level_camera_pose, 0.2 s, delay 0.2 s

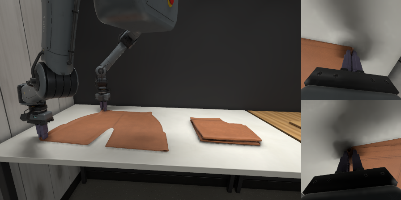R -342 365 1075, 0 100 0, 99 0 -12, 15. L -510 366 660, 0 100 0, -99 0 12, 6. Base. Camera 380, 1 26 97, 100 -2 0
R415591519500600500599500488015 L373591415500600500401500512006 B500500500

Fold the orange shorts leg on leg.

R416592518500600500599500488008 L374592414500600500401500512006
